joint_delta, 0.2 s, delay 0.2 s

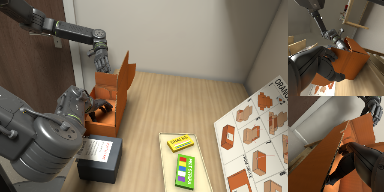R joints 52 22 -105 102 4 -49 38, 397 47 863, 36 -11 -93, 36 93 2, 81, tips 13 -11 102, 18 88 104, 3 90 105, -10 90 102, -23 88 86. L joints 9 51 -23 87 124 -71 -128, 430 228 958, 37 -55 -75, 37 82 -43, 50, tips 13 -8 105, 18 -70 105, 4 -70 105, -11 -71 102, -23 -72 92. Torso joints 863. Base. Camera 394 -565 1442, 21 77 -60, 97 -21 7

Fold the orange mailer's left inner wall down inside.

R497498496488501506498492t504505501i503487503m500500500r500500500l500500500 L561493435479516477500501t500500500i500500500m499499501r500500500l500499499 B500500500
